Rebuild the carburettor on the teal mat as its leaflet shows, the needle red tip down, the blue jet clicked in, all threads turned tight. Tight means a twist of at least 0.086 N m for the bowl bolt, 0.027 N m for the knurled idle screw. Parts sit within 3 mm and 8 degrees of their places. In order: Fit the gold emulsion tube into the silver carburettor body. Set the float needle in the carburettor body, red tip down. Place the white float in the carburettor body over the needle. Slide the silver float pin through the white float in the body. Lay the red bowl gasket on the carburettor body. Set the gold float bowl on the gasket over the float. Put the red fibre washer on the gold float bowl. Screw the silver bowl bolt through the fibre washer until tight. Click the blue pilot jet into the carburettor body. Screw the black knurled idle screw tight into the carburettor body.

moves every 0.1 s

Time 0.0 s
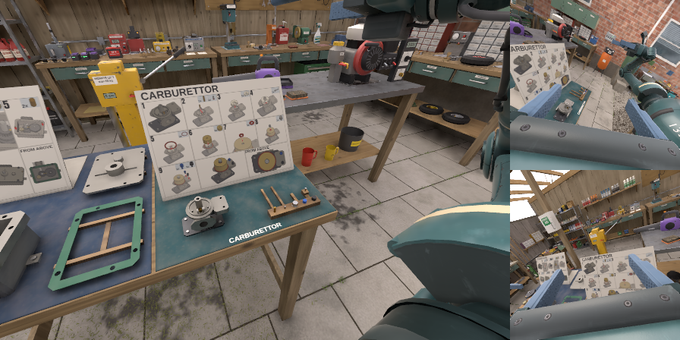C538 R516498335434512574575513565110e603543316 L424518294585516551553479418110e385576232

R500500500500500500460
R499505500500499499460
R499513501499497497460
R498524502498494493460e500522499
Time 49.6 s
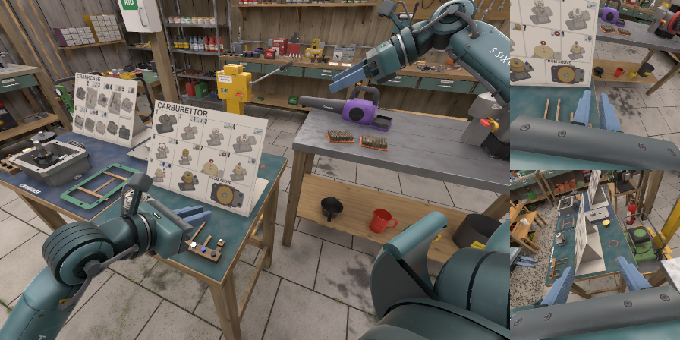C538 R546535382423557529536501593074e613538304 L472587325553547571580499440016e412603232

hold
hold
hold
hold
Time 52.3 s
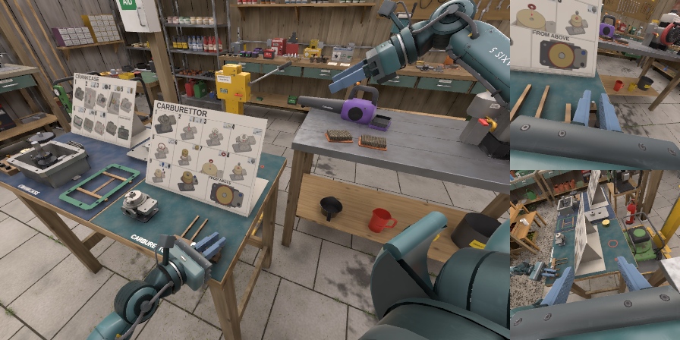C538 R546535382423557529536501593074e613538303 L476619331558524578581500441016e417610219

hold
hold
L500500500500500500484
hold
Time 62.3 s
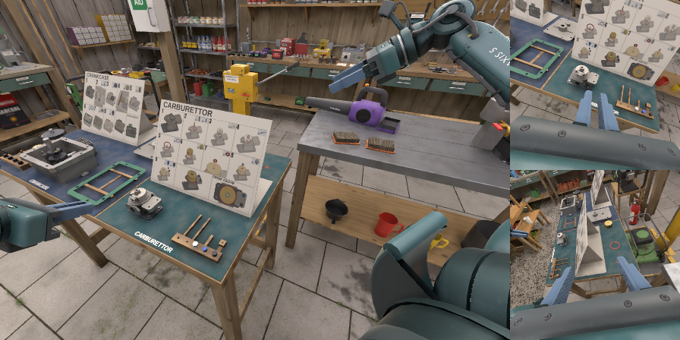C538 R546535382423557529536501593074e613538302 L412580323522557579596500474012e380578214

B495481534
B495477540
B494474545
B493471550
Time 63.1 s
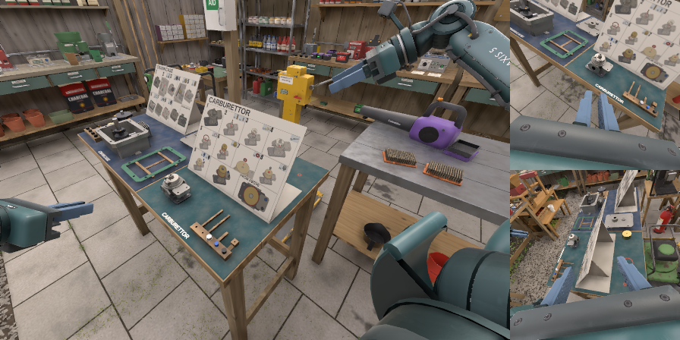C538 R546535382423557529536501593074e613538300 L412580323522557579596500474012e379578216

B492461568
B492460570
B491460571
B491459571
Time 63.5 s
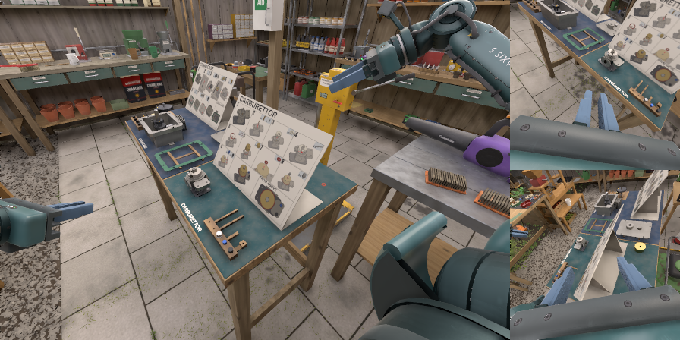C538 R546535382423557529536501593074e613538300 L412580323522557579596500474012e379578216

B491459571
B492459571
B492460570
B492461568
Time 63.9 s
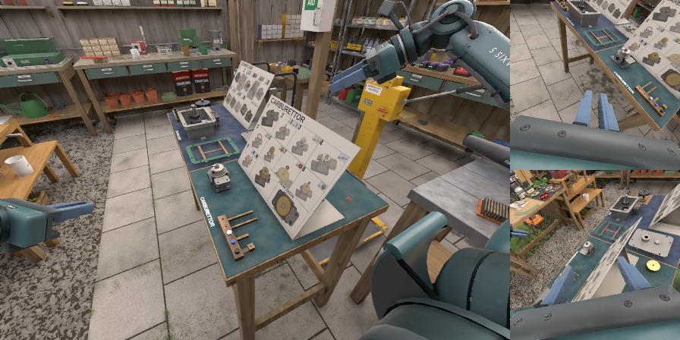C538 R546535382423557529536501593074e613538300 L412580323522557579596500474012e379578216

B492463565
B492465561
B493467558
B493469554
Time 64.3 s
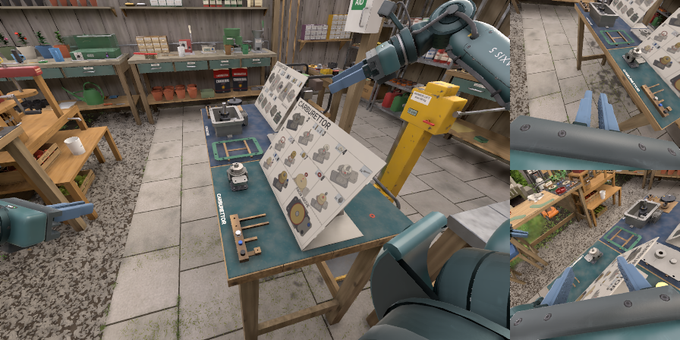C538 R546535382423557529536501593074e613538301 L412580323522557579596500474012e379578215

B493472550
B494475544
B495478539
B496481533
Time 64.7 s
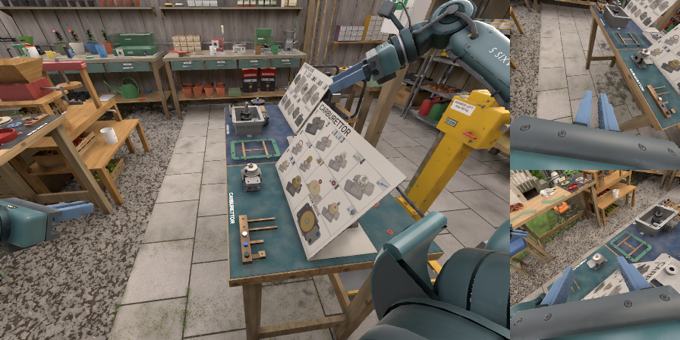C538 R546535382423557529536501593074e613538303 L412580323522557579596500474012e381578213

B496485527
B497488521
B498492514
B499495508
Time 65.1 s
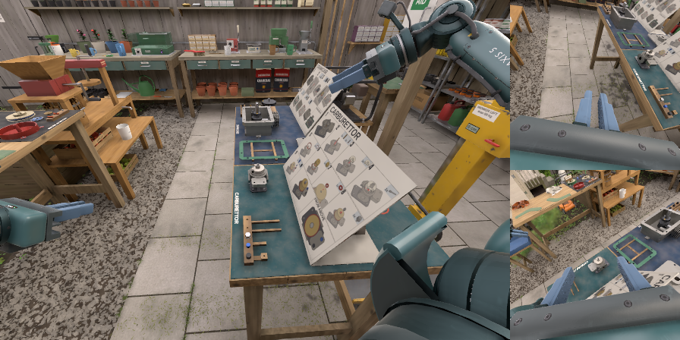C538 R546535382423557529536501593074e613538303 L412580323522557579596500474012e381578213

hold
hold
hold
R507501497500501499500
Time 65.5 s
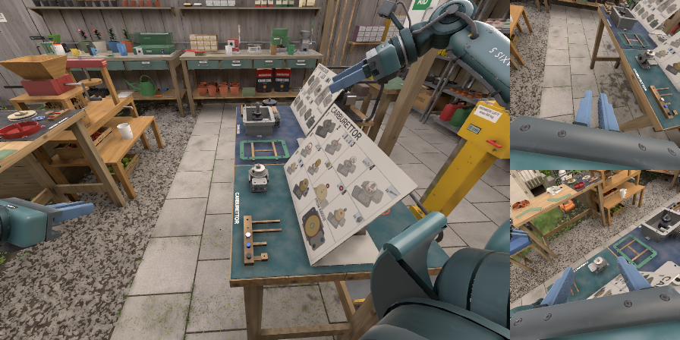C538 R546535382423557529536501593074e613538303 L412580323522557579596500474012e381578213

R517503494500503498500
R530504490500506498500
R541506486499507497500
R548508484498508496500
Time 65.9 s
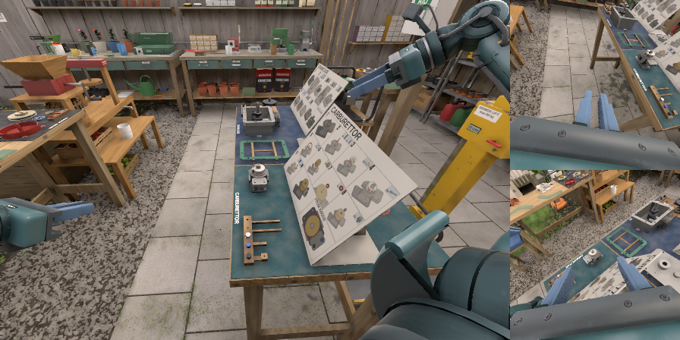C538 R560537378428560535544500590074e616544298 L412580323522557579596500474012e381578213

R550509483498509496500
R549513483498509497500
R547519484498508497500e504526481
R542528486498507498500e502528481
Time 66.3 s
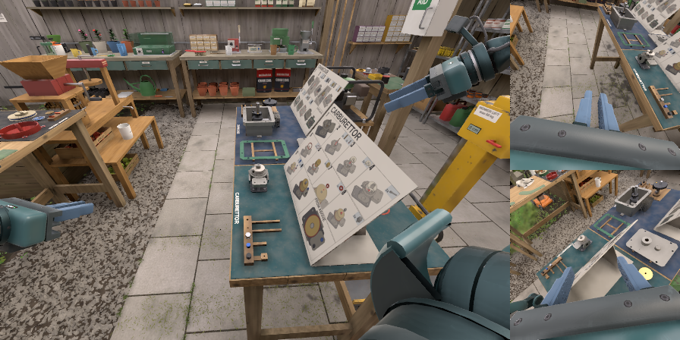C538 R580543371436564542555500583074e619554290 L412580323522557579596500474012e381578213

R537536488498507498500
R531543490499505499500
R525546492500504499500e500524475
R518549495500503500500e498523478
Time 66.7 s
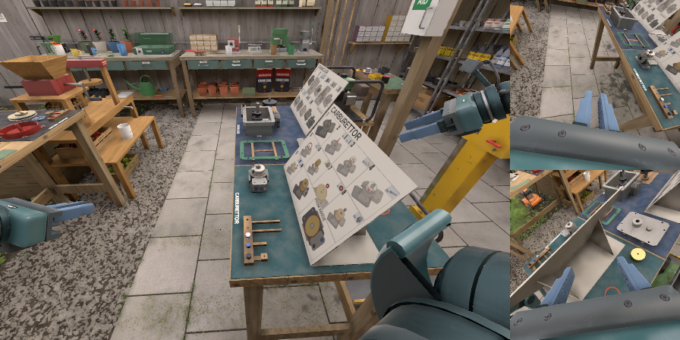C538 R593561368440565547561500579074e619565280 L412580323522557579596500474012e381578213

R514551497500502500500e496523479
R511552498500502500500e495521481
R509552498501502501500e494521483
R507553498e493520485
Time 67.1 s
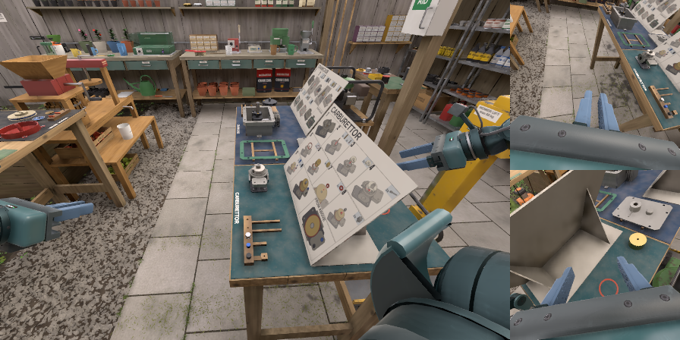C538 R597583367441564548563500578074e617574272 L412580323522557579596500474012e381578213

R506554499501500501500e492518488
R505552500501500501500e491517491
R505552499501501501500e490517493
R504551499501501501500e490517495
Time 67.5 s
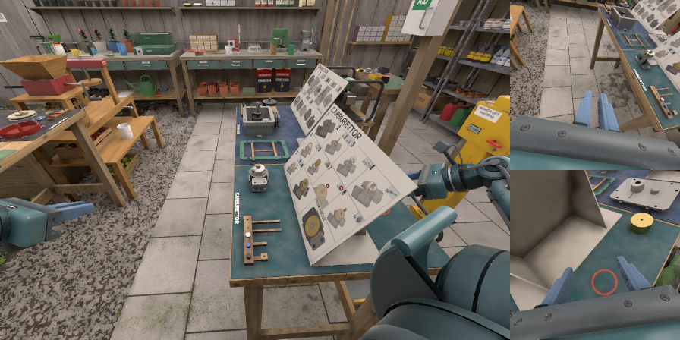C538 R600605367440562550563500577074e614582268 L412580323522557579596500474012e381578213

R504547499e491515498
R504537499e492511500
R503524500
R501511500500500500500
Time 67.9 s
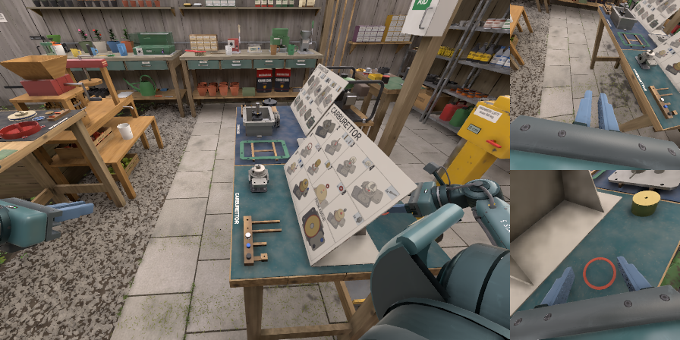C538 R601619367439562550564500577074e610587267 L412580323522557579596500474012e381578213

hold
R500500500
hold
R500500500
R499502501
R499505503e502498501
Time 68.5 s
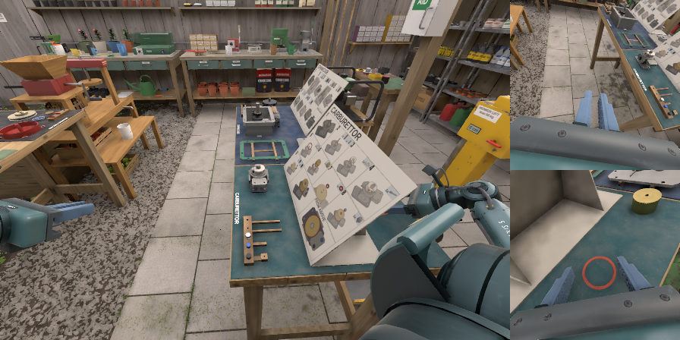C538 R601620367439562550564500577074e610587268 L412580323522557579596500474012e381578213

R498509504501501500500e503497502
R498511504e502497502
R498510503e500499503
R498507502
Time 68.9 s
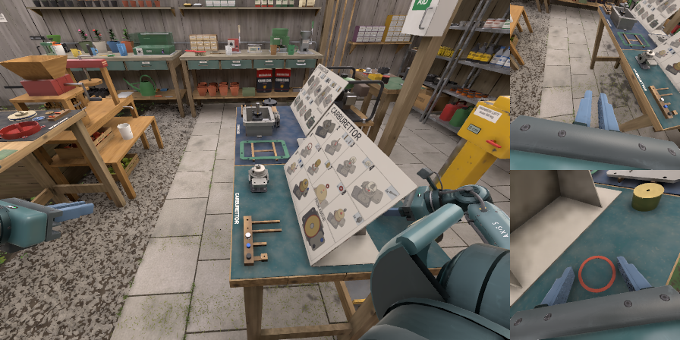C538 R600624368440561551564499577074e611586268 L412580323522557579596500474012e381578213

R499504501
hold
hold
R500501500499500500497
hold
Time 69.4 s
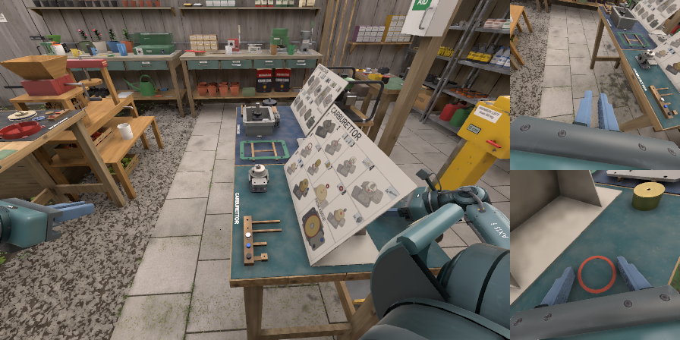C538 R600624369440561551564499576072e611586269 L412581323522557579596500474012e381578213

R500501500500500500497
hold
R499501500500500501497
hold
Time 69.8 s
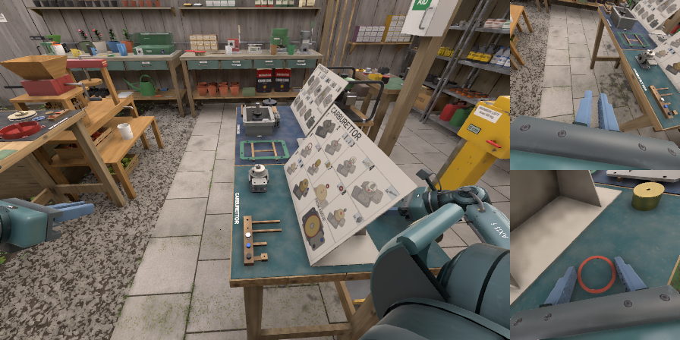C538 R600624369440561551564499576066e610586269 L412581323522557579596500474012e381578213

R499501500499499500497
hold
R500501500500500500497
hold
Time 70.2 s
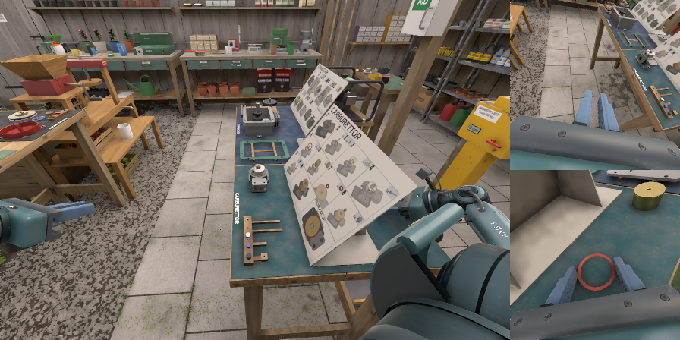C538 R600624369439561551564499577064e611586269 L412581323522557579596500474012e381578213

hold
hold
R500497500
R500491500
R499478503500501501500
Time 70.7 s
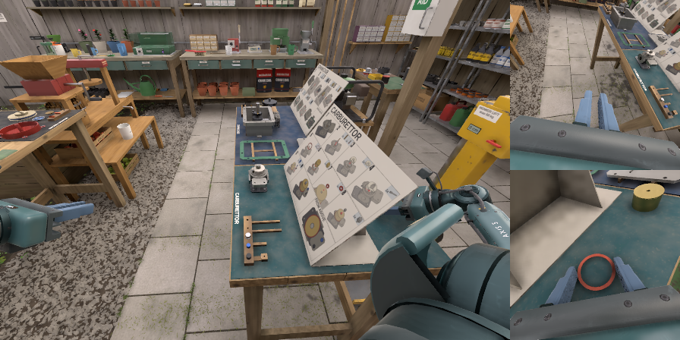C538 R600623369439561551564499577064e611586268 L412580323522557579596500474012e381578213

R497466506501503501500
R495455510502505502500e506492499
R494449513502506503500e506491501
R494445514502507503500e506490504
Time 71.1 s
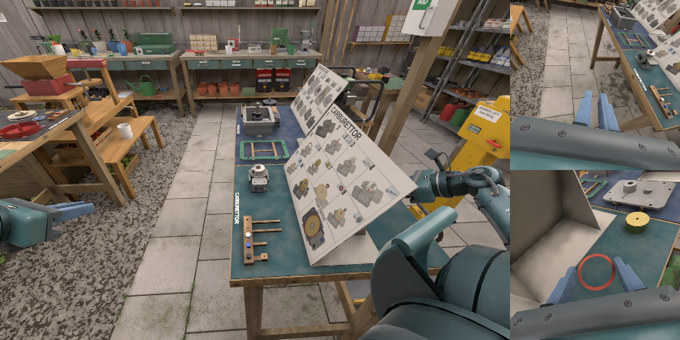C538 R598605372441558556569500572064e614582268 L412580323522557579596500474012e381578213

R493445514503507503500e506489505
R493446514503508503500e506488507
R493446515503508503500e506487510
R493445515504507502500e506485511
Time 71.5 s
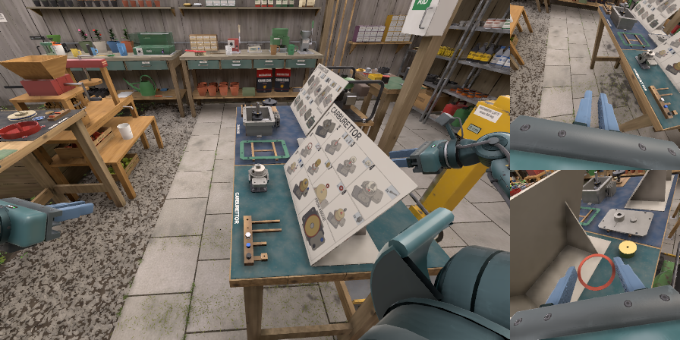C538 R595582378446554565577500564064e616576271 L412580323522557579596500474012e381578213

R492446515504507502500e505484514
R490446515503508502500e505483515
R487447515503509502500e504482517
R483450515503510502500e504480518
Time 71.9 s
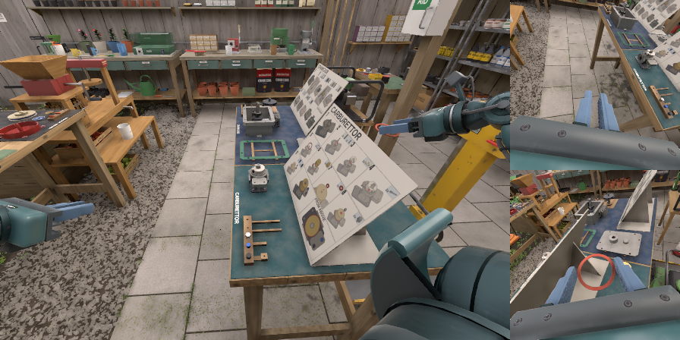C538 R590560384452549573583499555064e618569277 L412580323522557579596500474012e381578213

R478452515502510502500e503478519
R471458515501511501500e502475521
R465463514501512500500e500472523
R458475512499513500500e498472524
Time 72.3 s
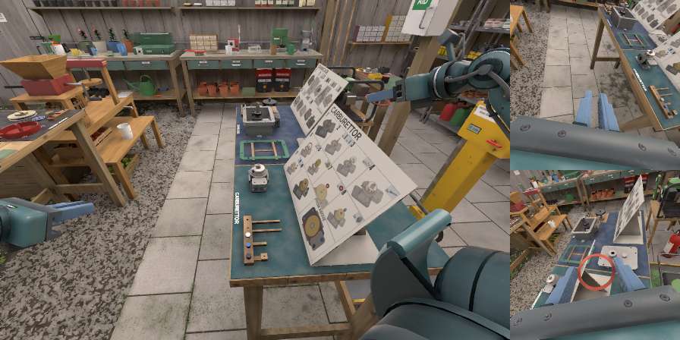C538 R579542390464547581591499541064e619559286 L412580323522557579596500474012e381578213

R452487511498513500500
R450499509497513500500
R450509507497512499500
R451516505496512499500
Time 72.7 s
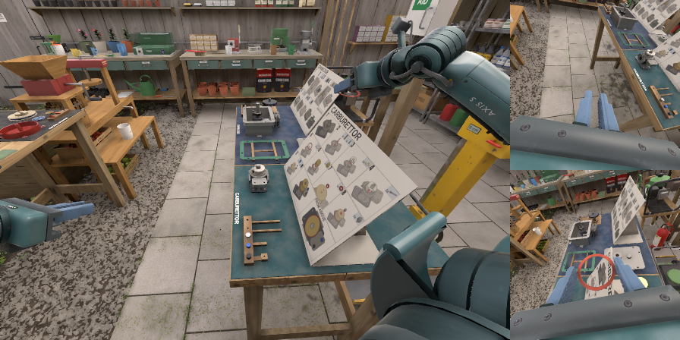C538 R561540393478550584597500526064e616545297 L412580323522557579596500474012e381578213

R452521504496512500500
R454525504497512500500
R456529504497511500500
R459533504497511500500
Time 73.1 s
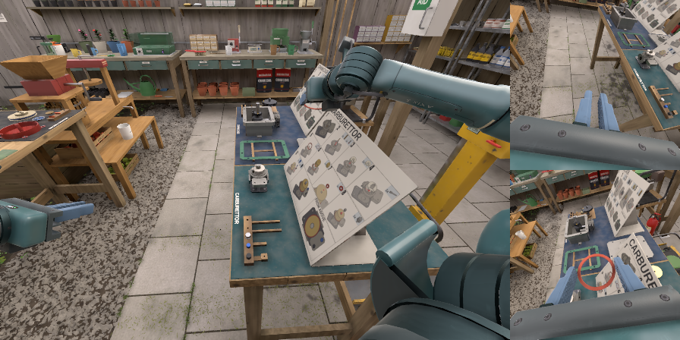C538 R538551395494554584600499507064e606532311 L412580323522557579596500474012e381578213

R462536504497511501500e461477533
R464540503498511501500e459482531
R467541503498511500500e455488530
R468544502498511500500
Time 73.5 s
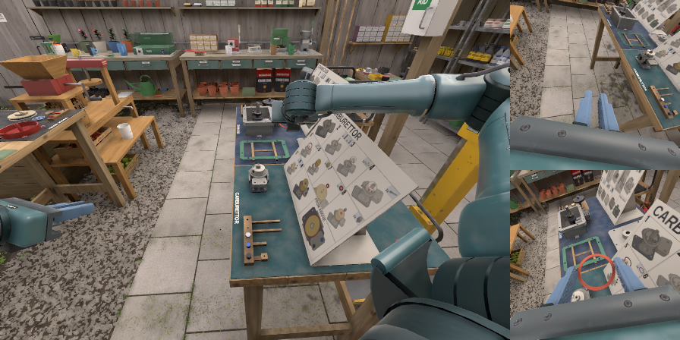C538 R524565396505557582600500494064e589524324 L412580323521557579596500474012e381578213

R469543503498510500500
R470544502498510501500
R470543502499510501500
R471544502499509501500e451516516
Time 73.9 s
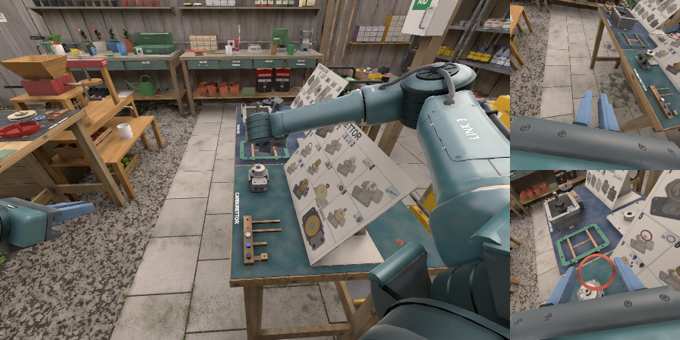C538 R512584397518559579598500478064e568528334 L412580323521557579596500474012e381578213

R474541502499508500500
R484530501499505500500
R494518500
R500508500
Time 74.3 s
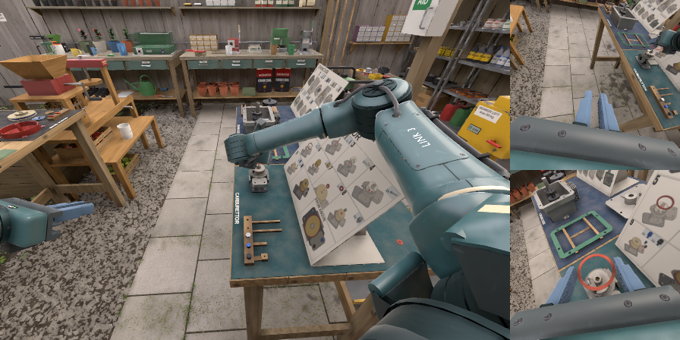C538 R503599397525560576595500469064e555534337 L412580323522557579596500474012e381578213

hold
hold
hold
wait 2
R500499500
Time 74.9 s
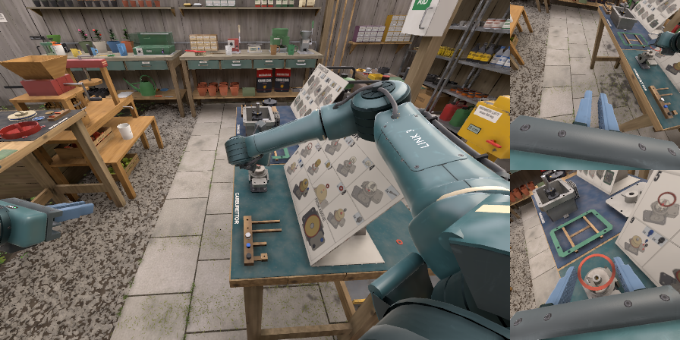C538 R503600397525560576595500469064e555534338 L412580323522557579596500474012e381578213

hold
hold
hold
R497504498499501499500
R496508496
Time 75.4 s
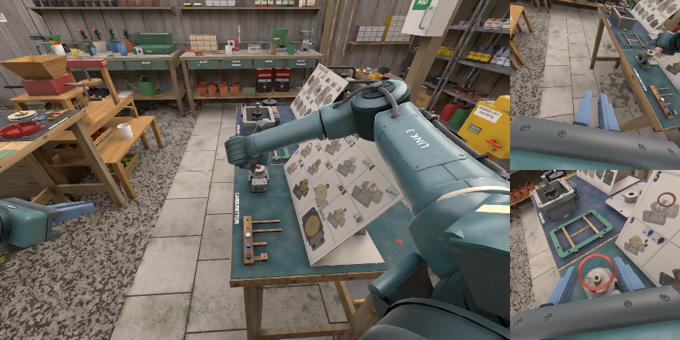C538 R502601397525561575595499469064e554534338 L412580323522557579596500474012e381578213

R496511496499500499500
R498513498
R499513500
R500511500
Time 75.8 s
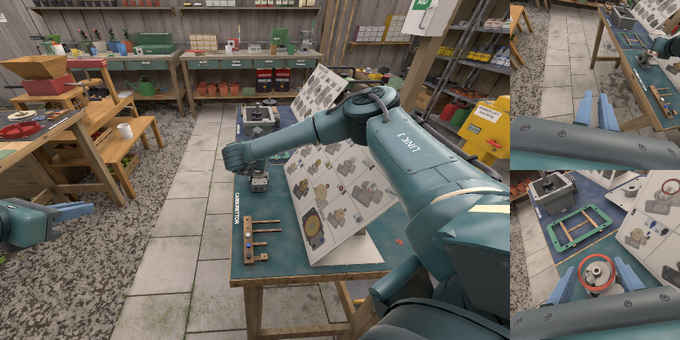C538 R501605396526561575595498469064e552537338 L412580323522557579596500474012e381578213

R500507500
R500504500
R500504500
R500507500
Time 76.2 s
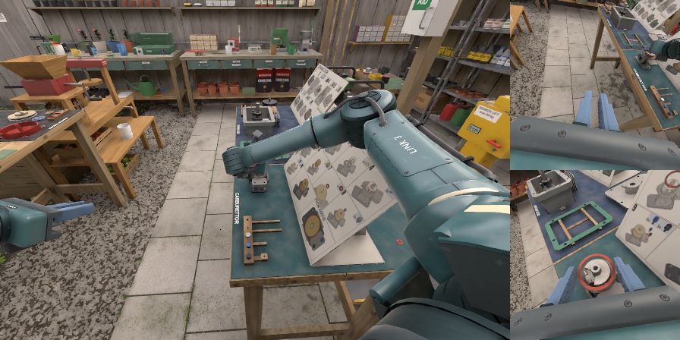C538 R501608396526561575595498469064e552539338 L412580323522557579596500474012e381578213

R500507500
R500506500
hold
hold
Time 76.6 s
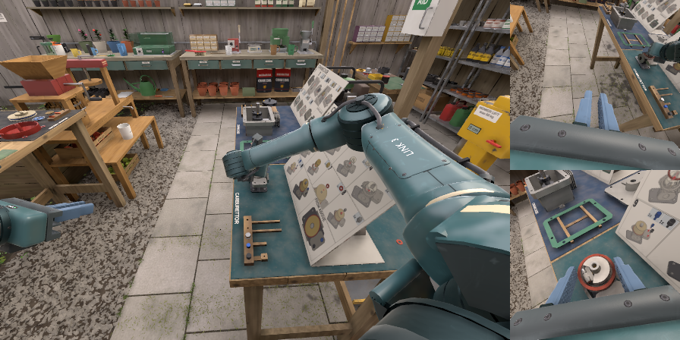C538 R501610396526561575595498469064e551540338 L412580323522557579596500474012e381578213

hold
R500501500
R500503500
R500504500
R500504500500499499500
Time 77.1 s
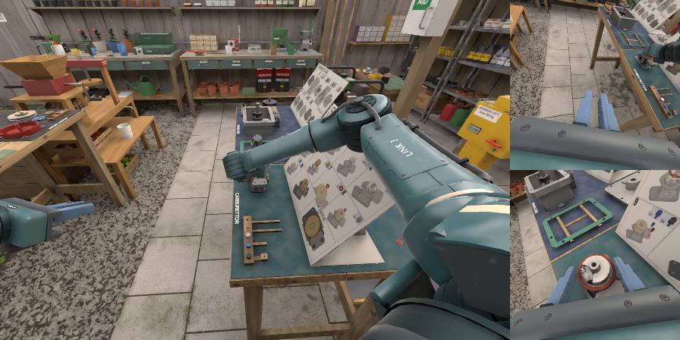C538 R501611396526561575595498469064e551540338 L412580323522557579596500474012e381578213

hold
R500502500
hold
hold
R500499500499500500500
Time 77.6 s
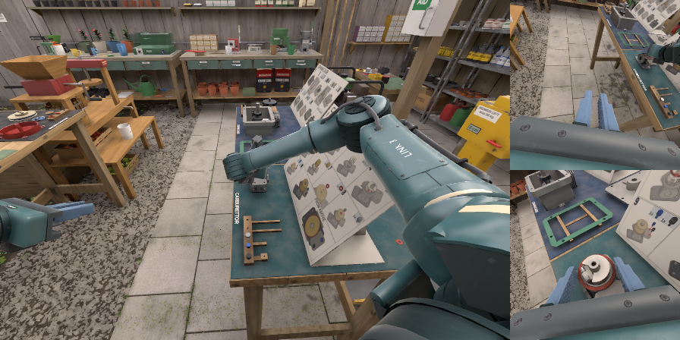C538 R501612396526561575595498469064e551541338 L412580323522557579596500474012e381578213

R500497500
hold
R500498500
hold
hold
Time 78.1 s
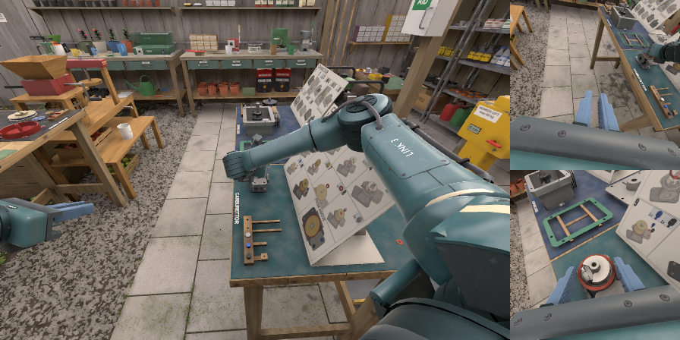C538 R501611396526561575595497470064e551540338 L412580323522557579596500474012e381578213

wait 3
R500501500501500500500
R500502500502500500500
R500503499503500500500
R500503500e496500501
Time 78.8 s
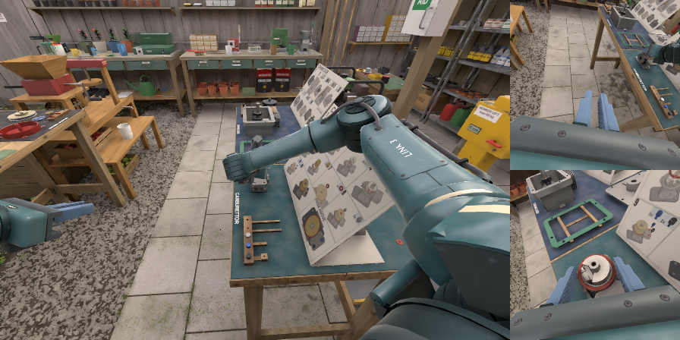C538 R501611396526559576595498469064e551541338 L412580323522557579596500474012e381578213

hold
R500501500501500500500
hold
hold
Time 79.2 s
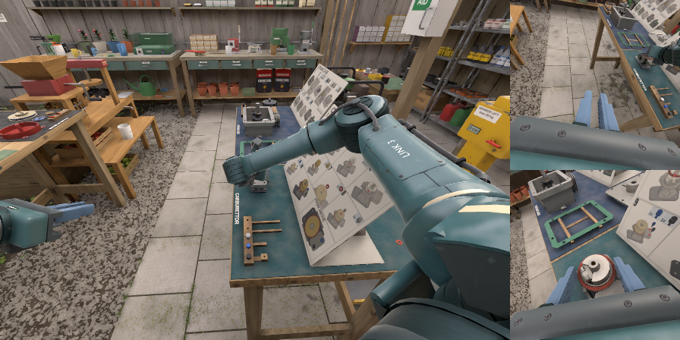C538 R501612396526558577595499469064e550541338 L412581323522557579596500474012e381578213

R500501500499500499509
hold
hold
hold
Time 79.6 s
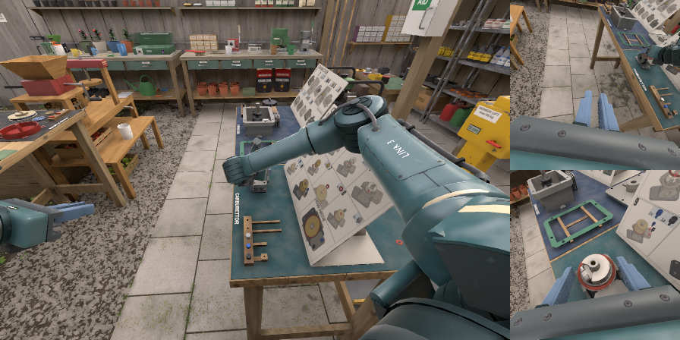C538 R501612396526558577595498469073e550541338 L412581323522557579596500474012e381578213

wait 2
R500495498
R499490496
R498482495
R499476497
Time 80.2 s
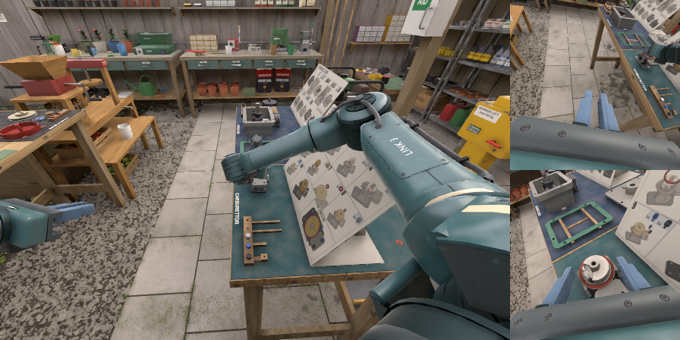C538 R501609394526558577595498469073e551539338 L412581323522557579596500474012e381578213

R505470506500499501500
R512467516499499502496
R518466526497497503500
R521467533497496502500e524483494
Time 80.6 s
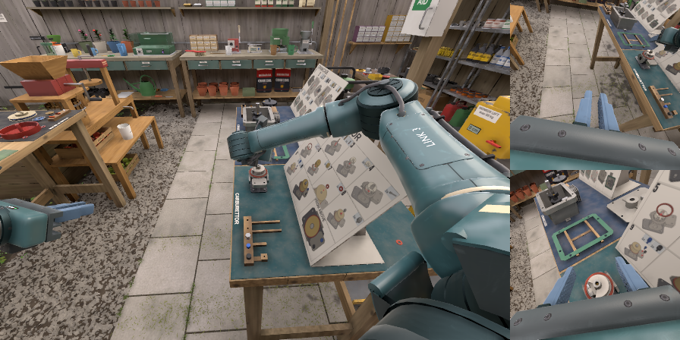C538 R504597399524560577596499471069e559533337 L412581323522557579596500474012e381578213

R524467536497496502500
R524467536496496501500
R525467536496496501500
R526468536497496501500
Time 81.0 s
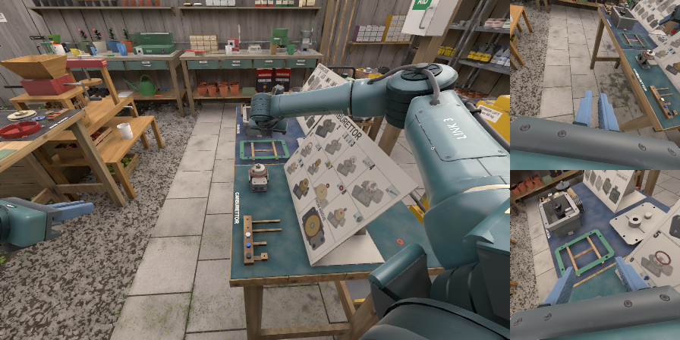C538 R514581416517565574597500477069e566527335 L412580323522557579596500474012e381578213

R528468534498495501500
R531469533498494500500
R534470530499493500500
R537472528499493500500e511495495
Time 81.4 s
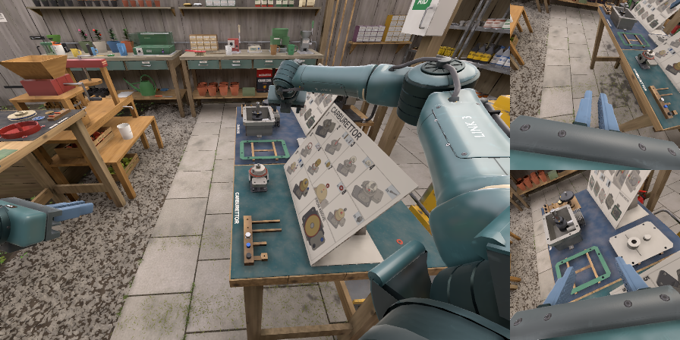C538 R527568430511567573599500485069e571525333 L412580323522557579596500474012e381578213

R541474525501492500500e514497495
R543477522502491500500e516499494
R547481518502490500500
R548482515503489500500
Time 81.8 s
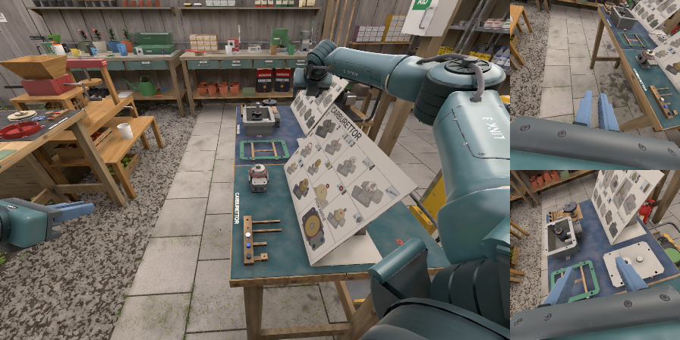C538 R545558440501567575600501498069e577525331 L412580323522557579596500474012e381578213

R551485511504488499500
R551489507505488499500
R553495504505488500500
R552502500504489500500
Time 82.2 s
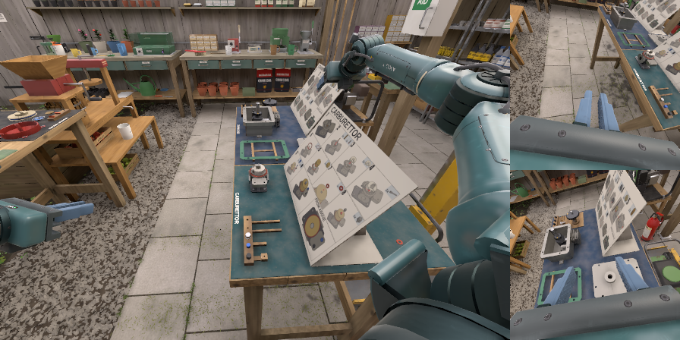C538 R566553443488562578599501515069e586529327 L412580323522557579596500474012e381578213

R550513495504490500500
R544523490504491500500
R538534486503493500500
R529541483501494500500
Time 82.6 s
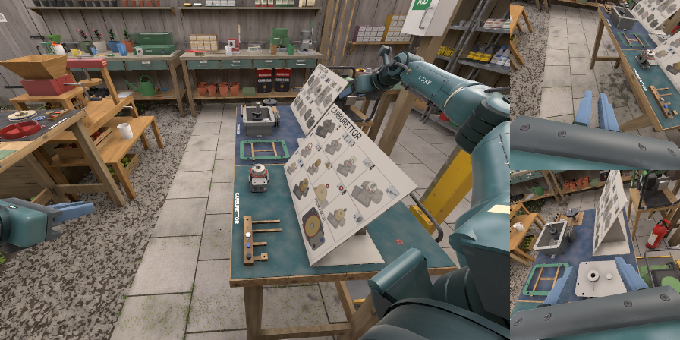C538 R585562440477558579596501527069e596536322 L412580323522557579596500474012e381578213

R520546481
R514549479
R510551478499500499500
R507551478
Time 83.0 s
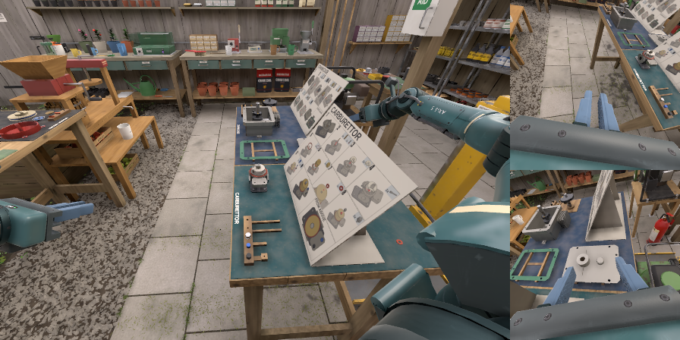C538 R591580433475558578595501530069e604542314 L412580323522557579596500474012e381578213

R505551478
R505551478499500499500
R506549479498501499500
R505546480
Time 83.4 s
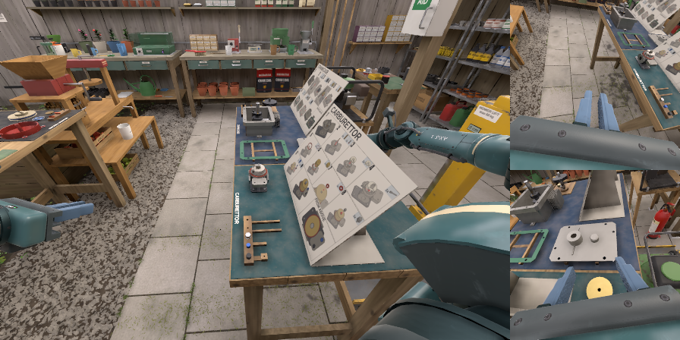C538 R594604423476559577596500529069e608545309 L412580323522557579596500474012e381578213

R504536484
R503525489499500499500
R501512495
hold
